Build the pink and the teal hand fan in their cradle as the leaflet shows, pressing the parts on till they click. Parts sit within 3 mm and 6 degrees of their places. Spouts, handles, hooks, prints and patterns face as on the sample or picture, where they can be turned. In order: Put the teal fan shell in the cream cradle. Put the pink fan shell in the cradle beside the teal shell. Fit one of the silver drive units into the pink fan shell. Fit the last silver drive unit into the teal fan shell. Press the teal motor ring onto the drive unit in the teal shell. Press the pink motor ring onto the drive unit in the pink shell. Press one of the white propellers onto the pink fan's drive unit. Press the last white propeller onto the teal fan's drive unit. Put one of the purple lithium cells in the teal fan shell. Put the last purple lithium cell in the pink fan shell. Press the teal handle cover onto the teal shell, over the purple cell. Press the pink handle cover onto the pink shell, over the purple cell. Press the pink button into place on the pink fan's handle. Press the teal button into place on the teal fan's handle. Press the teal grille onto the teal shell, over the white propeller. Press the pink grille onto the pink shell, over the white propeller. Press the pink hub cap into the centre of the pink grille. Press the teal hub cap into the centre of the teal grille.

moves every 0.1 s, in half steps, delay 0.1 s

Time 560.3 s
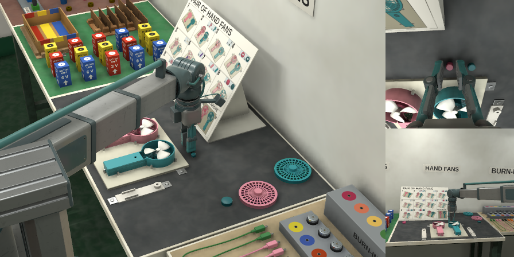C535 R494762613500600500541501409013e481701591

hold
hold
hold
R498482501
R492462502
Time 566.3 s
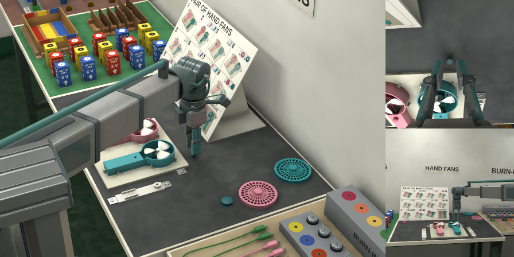C535 R497757604500600500541500409023e483697584

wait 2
R500508500
R500514500
R500520500
R500520500
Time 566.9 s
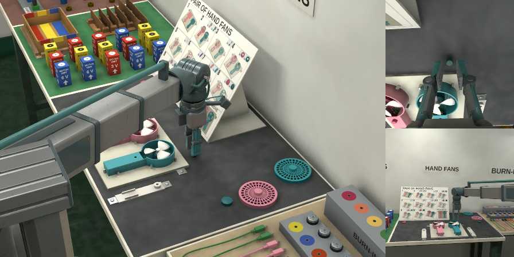C535 R497759604500600500541500409023e483699584

R500518500
R500514500
hold
R500504500
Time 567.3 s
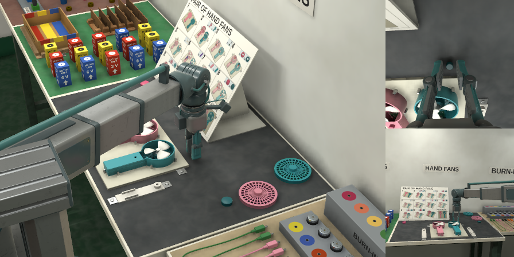C535 R497762604500600500541500409023e483701584

hold
R500502500500500500477
hold
hold
hold
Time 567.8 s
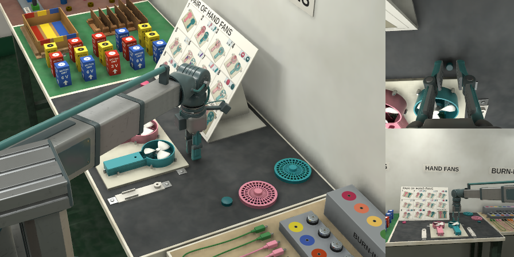C535 R497762604500600500541500409014e483701584

hold
hold
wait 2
R498484501
R496468500
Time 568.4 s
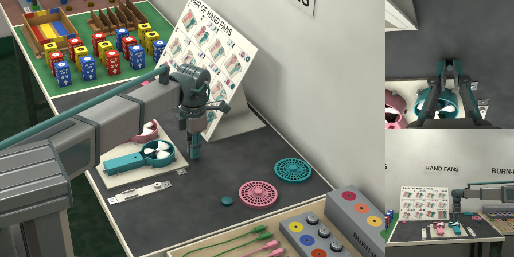C535 R497762604500600500541500409012e483701584

R476448496
R453438489
R418442480
R391456473
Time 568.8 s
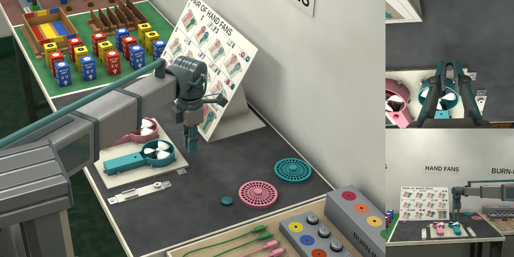C535 R492754603500600500541500409012e477693582

R371476469
R367490469
R375500472
R392506475501500502500
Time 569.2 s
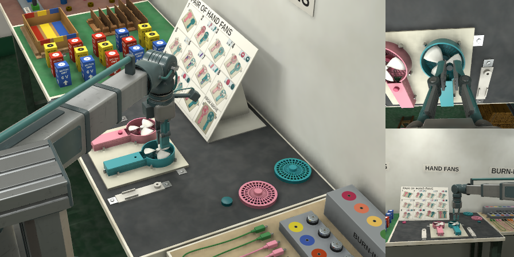C535 R471749598501600500541499409012e457690576

R424514482
R453520489
R479518497
hold
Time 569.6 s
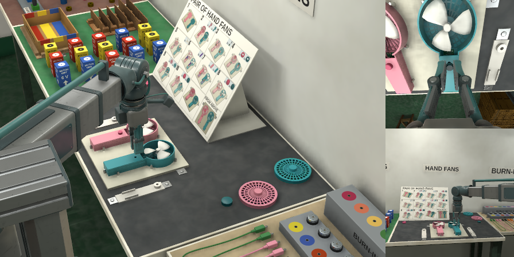C535 R459752595500600500541500409012e448692572

hold
hold
hold
R499504498
R499508498
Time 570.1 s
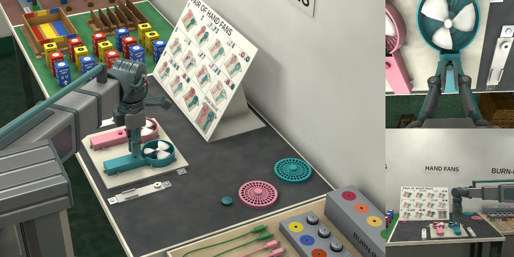C535 R458753595500600500541500409012e448692572

R499514498
R500516500
R500518500
R500518500
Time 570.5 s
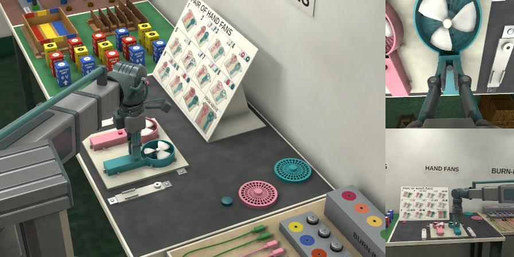C535 R458755595500600500541500409012e448695572

R500520500
R500522500
hold
R500522500
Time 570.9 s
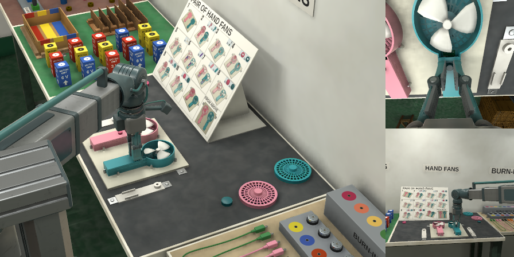C535 R458756595500600501541500409012e448695572

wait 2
R500512500
R500502500
R500500500
R500500500500500500510
R500500500500500500508
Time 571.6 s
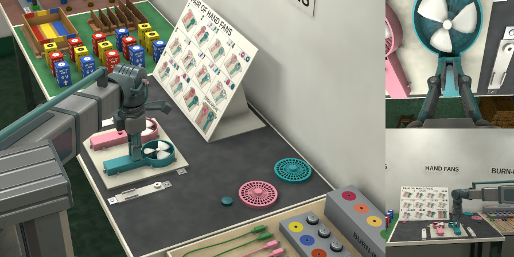C535 R458756595500600500541500409012e448695572

hold
hold
hold
hold
R500482500
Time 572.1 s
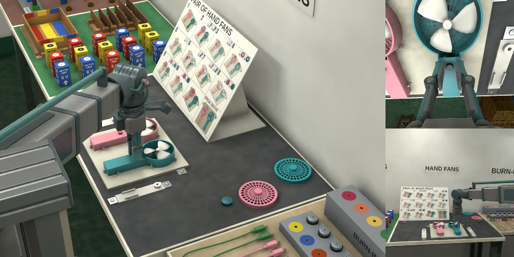C535 R458756595500600500541500409020e448695572

R509466500
R542462496
R584470492500500500513
R625484489
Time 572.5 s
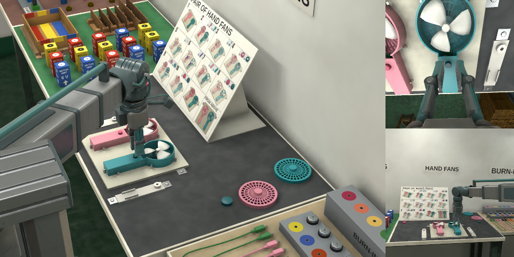C535 R464750595500600500541500409020e453691572

R647494490
R658498489
R662500488
R663500487
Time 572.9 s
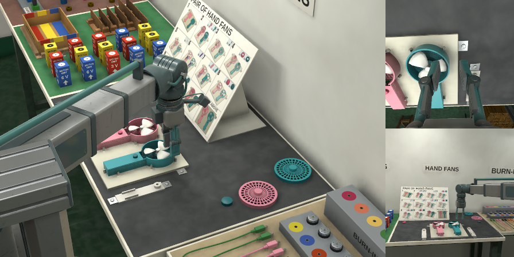C535 R490749593500600500541500409033e476690572

R663500487
R663500487
R663500487
R663502487
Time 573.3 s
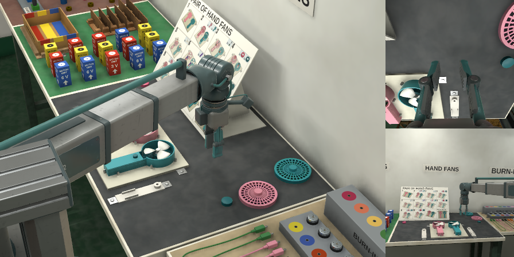C535 R517749591499600500541500409033e501690572

R663502487
R662500488
R659502487
R646510488
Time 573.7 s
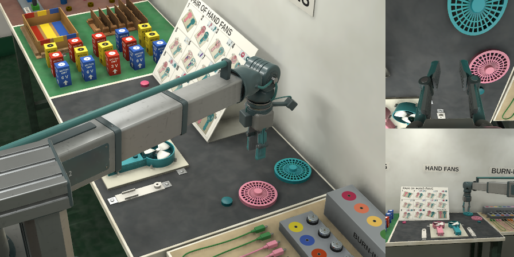C535 R545750588500600500541500409033e527690572

R627522488
R589534492
R551538496
R522530499
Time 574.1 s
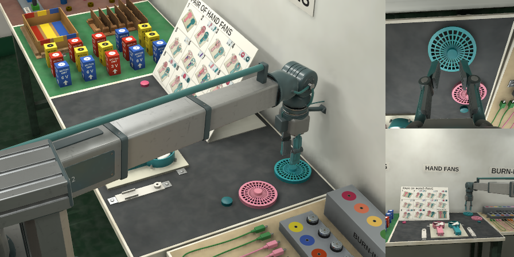C535 R562754587500600500541500409033e543695571

hold
hold
hold
R500508500
R500514500
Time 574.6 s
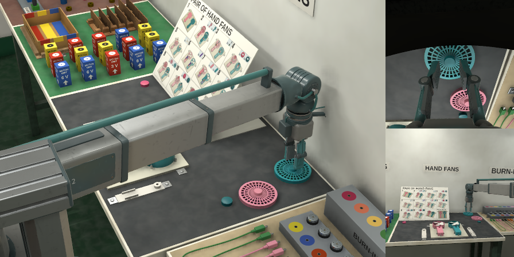C535 R563756587500600500541500409033e544697571

R500520500
R500522500
R500520500
R500516500
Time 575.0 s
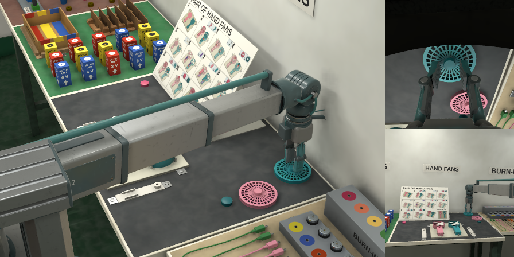C535 R563759587500600500541500409033e544700571

hold
hold
hold
R500502500500500500477
hold
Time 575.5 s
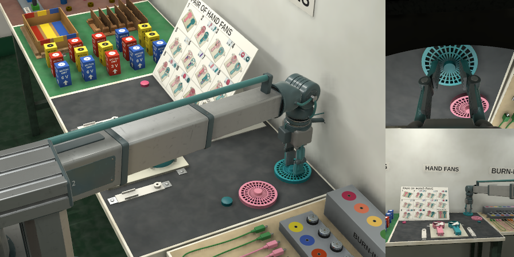C535 R563761587500600500541500409033e544701571

hold
hold
hold
hold
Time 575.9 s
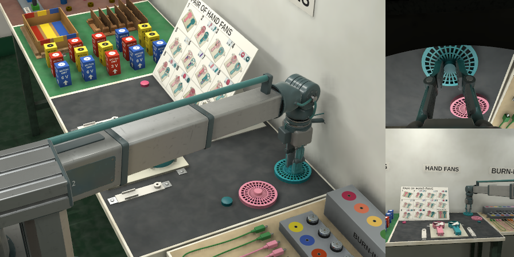C535 R563761587500600500541500409021e544701571

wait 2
R497482499
R489462501
R465440505
R433430511500498500500
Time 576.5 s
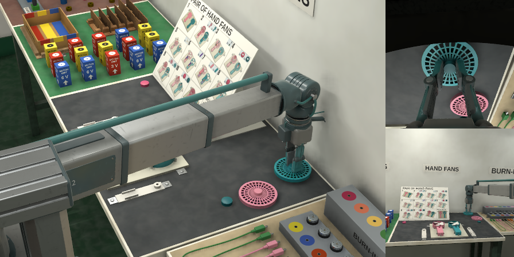C535 R562757587500600500541500409021e542696571

R396442519
R365462522500496500500
R347484526
R341494527500496500500
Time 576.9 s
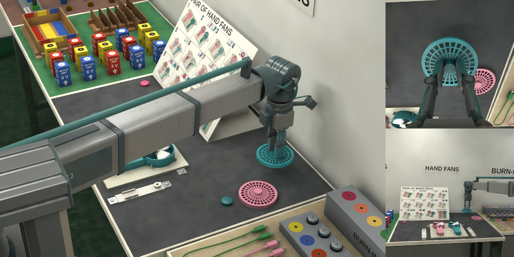C535 R544749590500600500542500409021e523689573

R341498527
R341500527
R341500527501496502500
R339500528
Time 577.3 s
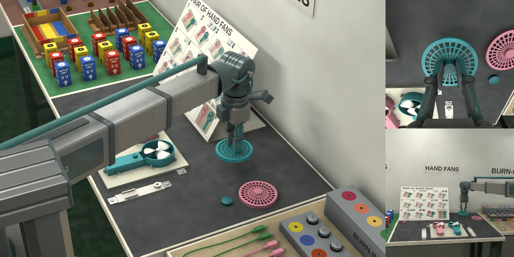C535 R517748595501600500543500410021e498689576

R339500528501496502500
R341500527
R352500524498496501500
R369502521
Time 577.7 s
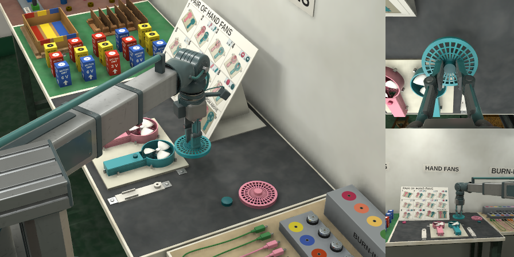C535 R490748599501600500545500411021e474689579

R404510516
R436516509
R468514506
R486508502
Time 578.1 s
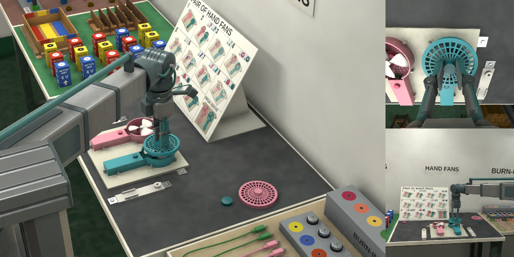C535 R474750602500600499547499411021e462691580

hold
hold
hold
R502504499
R502508499503500501500
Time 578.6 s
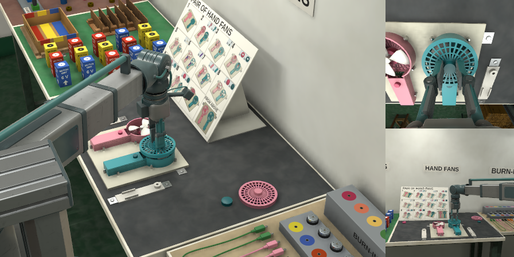C535 R473751602500600499547499411021e462691580

R500512500
R500514500
R500516500
R500518500
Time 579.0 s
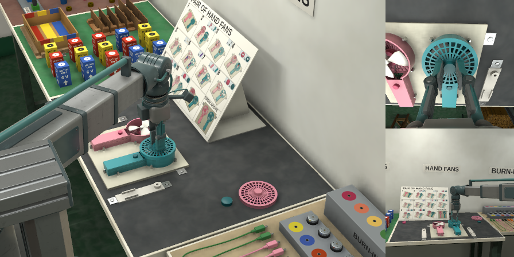C535 R473753602500600501546501411021e462693579

R500520500
R500524500
hold
hold
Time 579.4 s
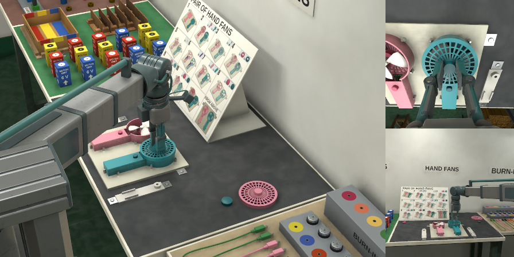C535 R473753602500600501546501411021e462693580

hold
R500512500
R500502500
R500500500
R500498500498500501510
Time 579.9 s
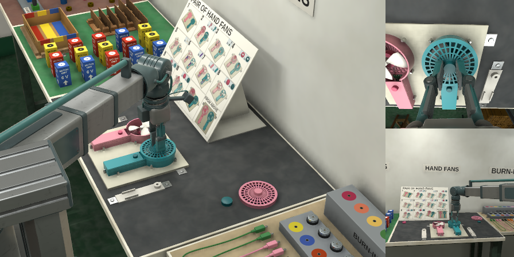C535 R473753602500600501547501411021e462693579

R500498500498500501509
hold
hold
R500500500
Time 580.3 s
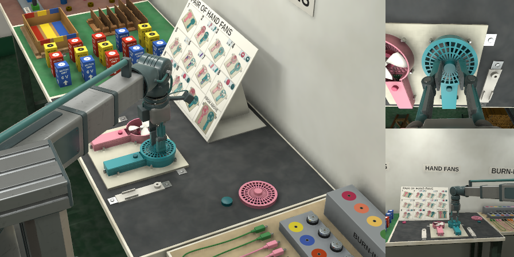C535 R473753602500600500547500411030e462693580

hold
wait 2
R502484499
R508468494
R538462478500498500500
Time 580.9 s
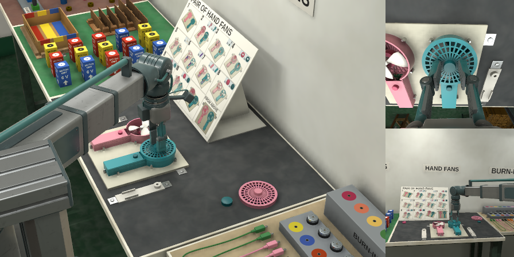C535 R474751602500600500546500411030e462691580

R570470457500496500503
R605484436500494500500
R624494425500494500500
R634498419500494500500
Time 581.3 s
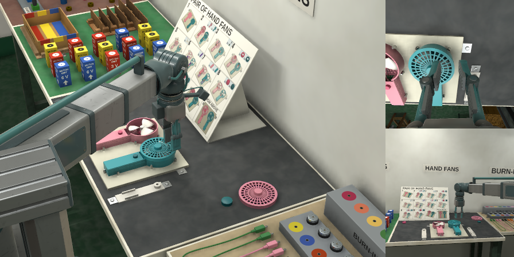C535 R488747593499600500549500413033e475688572

R638500417500494500500
R638500417499492498500
R638500417499492498500
R638500417499492498500
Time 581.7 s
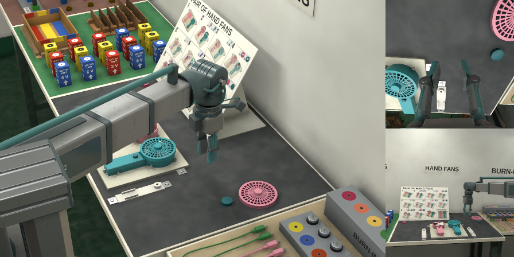C535 R512747579499600500553501415033e495688560

R636504418499494498500
R622520426499494498500
R602538440
R568550460
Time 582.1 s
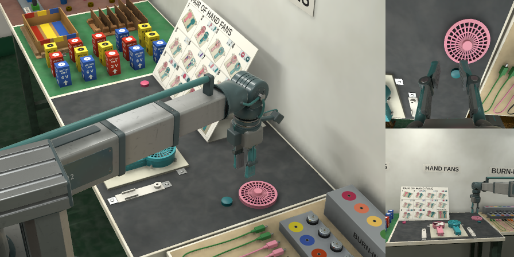C535 R533750566500600500555500417033e514690550

R537548479
R514532492
hold
R502506499500498500500
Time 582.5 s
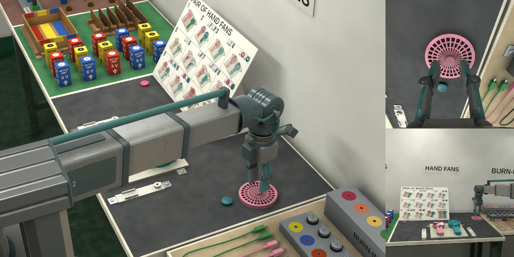C535 R538756563500600500556500417033e518696548

hold
hold
hold
R500506500
R500514500
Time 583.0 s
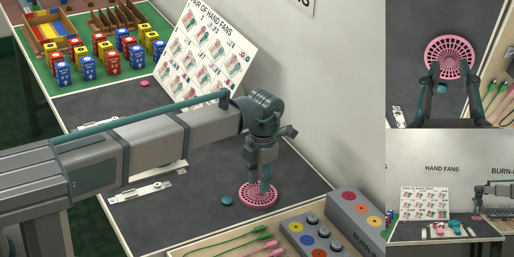C535 R538756563500600500556500417033e518696548

R500520500
R500522500
R500518500
R500514500
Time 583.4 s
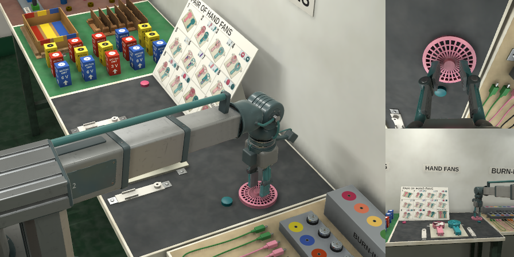C535 R538760563500600500556500417033e519699548

hold
R500506500
hold
R500502500500500500477
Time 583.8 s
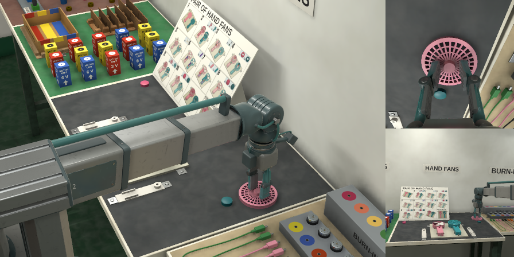C535 R538761563500600500556500417033e519700548

hold
hold
hold
hold
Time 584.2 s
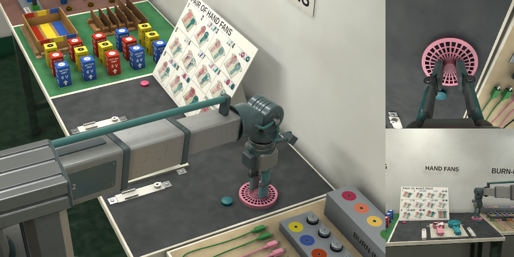C535 R538761563500600500556500417021e519700548

hold
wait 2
R498482501
R494462505
R476434520500502500500
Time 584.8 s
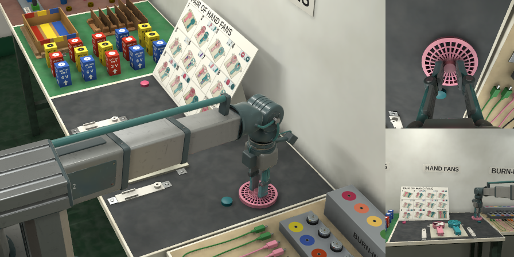C535 R538759563500600500556500417021e518698548

R456420538
R425426563500504500500
R401446583
R384470597500504500500
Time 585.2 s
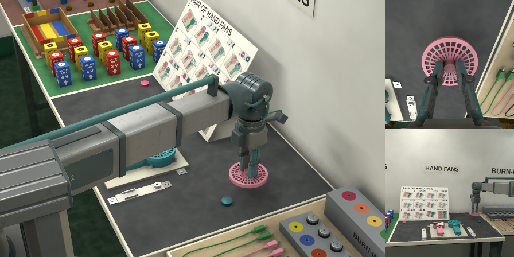C535 R527747572500600500555500416021e509688556

R378486604500504500500
R377496607500506500500
R377500607
R377500605501504502500
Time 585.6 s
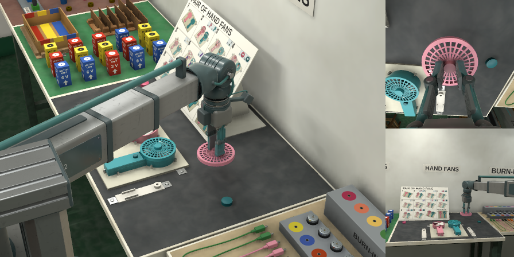C535 R507745590501600500553499415021e491686571

R377500605501504502500
R377500605501506502500
R375500606
R375500606501504502500
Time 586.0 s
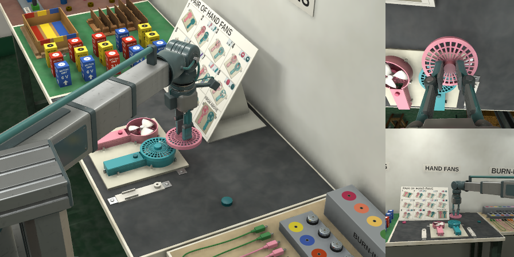C535 R486745608500600499550499413021e473686587

R377502605501504502500
R388508597501504502500
R402516584500504500500
R430526558
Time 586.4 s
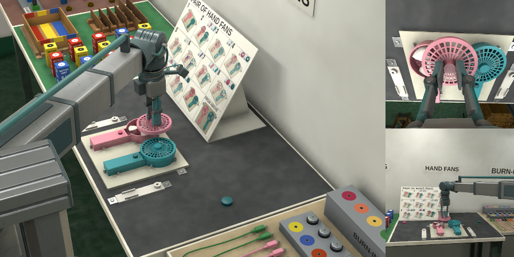C535 R466746625500600499548499412021e457687602

R457532535
R481526515
hold
hold
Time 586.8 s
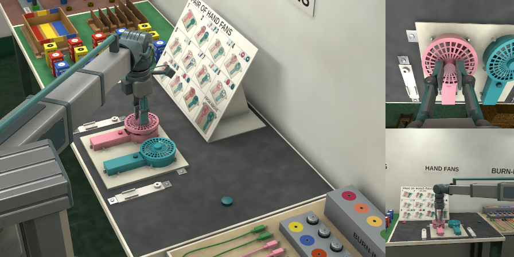C535 R461750629500600499548499412021e452691606

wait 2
R502504499503500501500
R502508499
R500512500
R500514500
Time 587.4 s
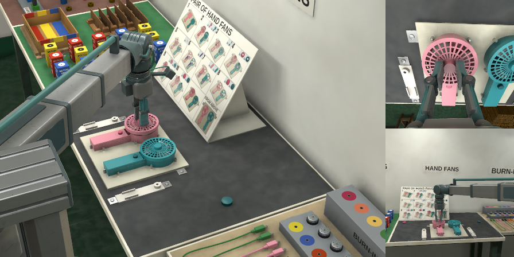C535 R461751629500600501548501412021e452692606

R500516500
R500518500
R500518500
R500524500
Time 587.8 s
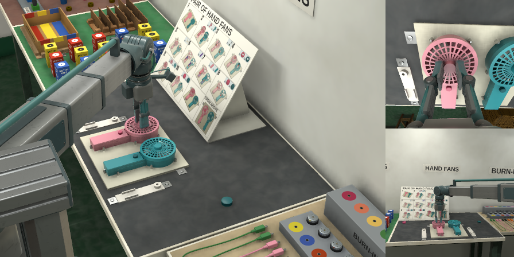C535 R461753629500600501548501412021e452693606

R500526500
hold
hold
R500512500
R500502500
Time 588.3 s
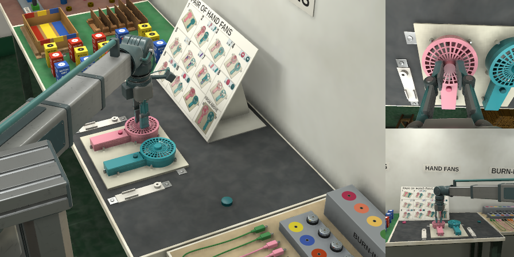C535 R461753629500600501548501412021e452694606

R500500500
R500498500498500501510
R500498500498500501509
hold
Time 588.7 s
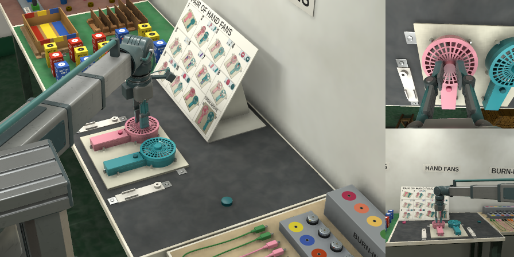C535 R461753629500600501548501412021e452693606

hold
hold
hold
R499484503
R500470509
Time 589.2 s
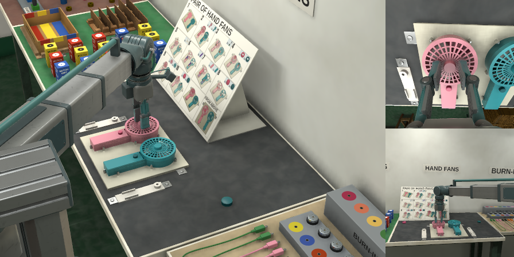C535 R461753629500600500548500412030e453693606

R499464540
R496472579500498500508
R495486619500496500500
R494494641500494500500
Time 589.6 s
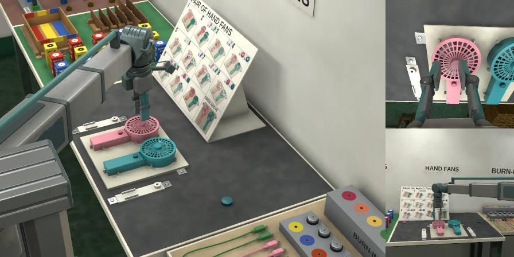C535 R460748637500600500548500412030e453689616

R495498652500494500500
R496500654500494500500
R495500656500492500500
R494502655
